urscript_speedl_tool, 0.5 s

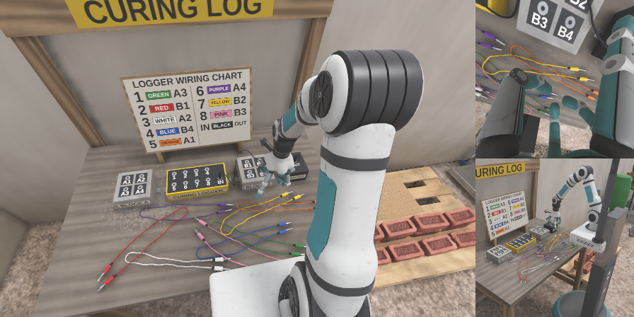R 147 725 511, 0 100 0, 93 0 -37, 26, tips 0 -21 133, 111 -36 131, 12 17 132, -13 17 132, -111 -36 131. Base. Camera 896, 0 76 65, 100 0 0

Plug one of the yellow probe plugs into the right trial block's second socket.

speedl(in_tool([0.074, 0.063, 0.116, 0.01, 0.01, 1.31]), a=5)
rq_move(213)
set_thumb([0.000, 0.000, 0.000])
set_index([0.000, 0.000, 0.000])
set_middle([0.000, 0.000, 0.000])
set_ring([0.000, 0.000, 0.000])
set_little([0.000, 0.000, 0.000])
set_base([0.000, 0.000, 0.000])
